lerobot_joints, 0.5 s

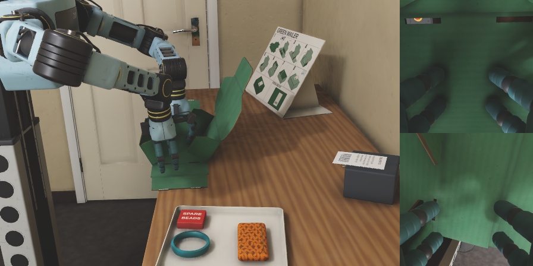R joints 90 58 -116 121 -101 55 -38, 382 -162 39, 4 22 -98, 23 -95 -20, 52, tips 18 -34 131, 19 35 131, -19 36 131, -19 -33 131. L joints 63 28 -88 103 -116 85 78, 398 51 18, 0 0 -100, 100 4 0, 43, tips 19 30 131, 19 -29 131, -19 -29 131, -19 29 131. Torso joints 722. Base. Camera 530 -1318 534, -4 94 -34, 100 3 -5
{"right_j1.pos": 89.7, "right_j2.pos": 57.6, "right_j3.pos": -116.3, "right_j4.pos": 121.3, "right_j5.pos": -101.0, "right_j6.pos": 55.5, "right_j7.pos": -38.1, "right_grip.pos": 47, "right_thumb_x.pos": 18.3, "right_thumb_y.pos": -33.7, "right_thumb_z.pos": 130.8, "right_index_x.pos": 18.6, "right_index_y.pos": 34.5, "right_index_z.pos": 130.9, "right_middle_x.pos": -18.6, "right_middle_y.pos": 35.7, "right_middle_z.pos": 130.8, "right_ring_x.pos": -18.6, "right_ring_y.pos": -33.3, "right_ring_z.pos": 130.9, "left_j1.pos": 63.2, "left_j2.pos": 27.7, "left_j3.pos": -88.0, "left_j4.pos": 103.0, "left_j5.pos": -115.6, "left_j6.pos": 85.0, "left_j7.pos": 78.3, "left_grip.pos": 38, "left_thumb_x.pos": 18.5, "left_thumb_y.pos": 29.6, "left_thumb_z.pos": 131.2, "left_index_x.pos": 18.6, "left_index_y.pos": -29.4, "left_index_z.pos": 131.1, "left_middle_x.pos": -18.6, "left_middle_y.pos": -29.5, "left_middle_z.pos": 131.1, "left_ring_x.pos": -18.6, "left_ring_y.pos": 29.0, "left_ring_z.pos": 131.2, "t1.pos": 722.1, "forward.pos": 0.0, "left.pos": 0.0, "turn_left.pos": 0.0}

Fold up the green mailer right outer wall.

{"right_j1.pos": 90.6, "right_j2.pos": 76.8, "right_j3.pos": -115.6, "right_j4.pos": 121.1, "right_j5.pos": -87.7, "right_j6.pos": 57.3, "right_j7.pos": -54.9, "right_grip.pos": 42, "right_thumb_x.pos": 18.3, "right_thumb_y.pos": -32.1, "right_thumb_z.pos": 131.2, "right_index_x.pos": 18.6, "right_index_y.pos": 32.2, "right_index_z.pos": 131.2, "right_middle_x.pos": -18.6, "right_middle_y.pos": 32.3, "right_middle_z.pos": 131.5, "right_ring_x.pos": -18.6, "right_ring_y.pos": -31.9, "right_ring_z.pos": 131.2, "left_j1.pos": 62.4, "left_j2.pos": 27.6, "left_j3.pos": -88.8, "left_j4.pos": 102.2, "left_j5.pos": -116.5, "left_j6.pos": 84.0, "left_j7.pos": 78.0, "left_grip.pos": 49, "left_thumb_x.pos": 18.5, "left_thumb_y.pos": 32.7, "left_thumb_z.pos": 131.5, "left_index_x.pos": 18.6, "left_index_y.pos": -37.6, "left_index_z.pos": 132.6, "left_middle_x.pos": -18.6, "left_middle_y.pos": -39.4, "left_middle_z.pos": 133.0, "left_ring_x.pos": -18.6, "left_ring_y.pos": 34.5, "left_ring_z.pos": 131.7, "t1.pos": 721.1, "forward.pos": 0.0, "left.pos": 0.0, "turn_left.pos": 0.0}
